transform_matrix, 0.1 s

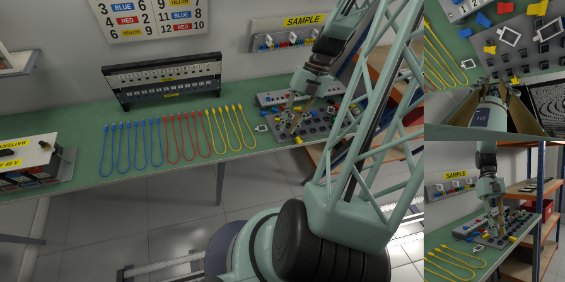R 468 -238 920, -32 27 -91, -46 -88 -9, 30. Base. Camera 48 195 1579, 53 -12 -84, -22 -98 0
matrix: 0.827 -0.461 -0.322 0.468 -0.388 -0.883 0.265 -0.238 -0.406 -0.094 -0.909 0.920; gripper: 0.030
base: 0.000 0.000 0.000

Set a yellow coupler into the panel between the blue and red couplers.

matrix: 0.894 -0.305 -0.328 0.458 -0.264 -0.950 0.164 -0.247 -0.361 -0.060 -0.930 0.923
